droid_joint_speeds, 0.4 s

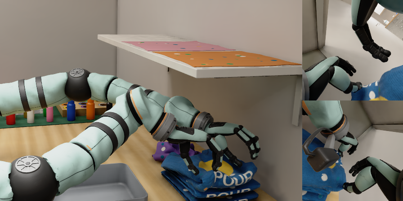R joints 114 18 -53 59 53 -93 90, 775 61 883, 36 -1 -93, 93 -4 36, 29, tips 13 19 104, 18 60 105, 4 60 105. L joints 124 49 -106 54 0 4 115, 872 111 889, 56 -32 -76, -66 38 -64, 28, tips 12 -19 104, 18 -60 105, 3 -60 105. Torso joints 50. Base. Camera 669 -803 1232, -2 97 -23, 100 3 3

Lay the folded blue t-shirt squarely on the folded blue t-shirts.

[-0.02, 0.13, 0.04, 0.24, -0.02, 0.00, -0.05, 0.65, 0.000, 0.000, 0.000, 0.000, 0.000, 0.000, 0.000, 0.000, 0.000, 0.08, 0.11, -0.02, 0.19, 0.05, -0.14, 0.04, 0.65, 0.000, 0.000, 0.000, 0.000, 0.000, 0.000, 0.000, 0.000, 0.000, 0.000, 0.000, 0.000, 0.000]
